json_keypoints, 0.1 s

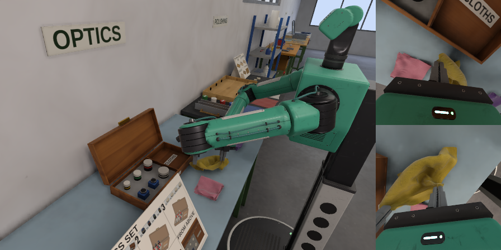R 412 39 76, 1 0 -100, -83 -56 0, 2. L 525 153 83, 0 -1 -100, 35 -94 1, 2. Base. Camera 155 1040 829, 38 -79 -48, -88 -46 6
{"right": {"points": [411.1, 39.1, 195.8, 420.8, 45.0, 75.9, 402.7, 32.9, 75.8]}, "left": {"points": [524.9, 154.0, 202.7, 528.4, 142.5, 82.8, 520.7, 163.1, 82.6]}, "base": [0.0, 0.0, 0.000]}

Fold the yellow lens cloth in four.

{"right": {"points": [418.2, 25.8, 215.0, 426.5, 32.0, 95.1, 411.0, 19.3, 95.0]}, "left": {"points": [522.1, 148.8, 220.7, 525.6, 137.4, 100.8, 517.6, 157.6, 100.6]}, "base": [-0.2, 0.0, 0.000]}
